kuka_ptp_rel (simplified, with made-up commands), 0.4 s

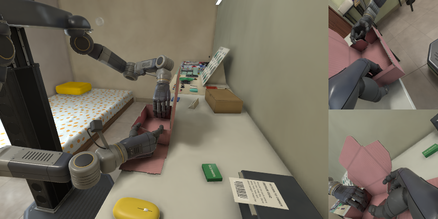R joints 76 32 -88 81 129 -46 -16, 503 -103 863, -2 100 -7, 100 3 9, 41, tips 25 9 125, 16 87 126, 6 43 73, -10 41 65, -21 39 58. L joints 37 59 -69 81 81 -83 -52, 491 107 825, -1 8 -100, -4 100 8, 12, tips 15 -40 123, 22 -66 125, 4 -68 125, -12 -67 121, -27 -69 109. Torso joints 504. Base. Camera 636 -590 1149, -15 91 -39, 99 17 1

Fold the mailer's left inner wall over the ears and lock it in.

R: GRIP(43.5)
R: SET_thumb({thumb_x 0.0, thumb_y -0.9, thumb_z 0.3})
L: PTP_REL {A1 1.61, A2 -0.08, A3 5.19, A4 1.35, A5 5.50, A6 -1.48, A7 -1.20}
L: GRIP(39.0)
L: SET_thumb({thumb_x -0.1, thumb_y 16.3, thumb_z 1.1})
L: SET_index({index_x 0.0, index_y -6.9, index_z 0.0})
L: SET_middle({middle_x 0.0, middle_y -5.0, middle_z 0.5})
L: SET_ring({ring_x 0.0, ring_y -7.4, ring_z 0.0})
L: SET_little({little_x 0.1, little_y -5.4, little_z 0.0})
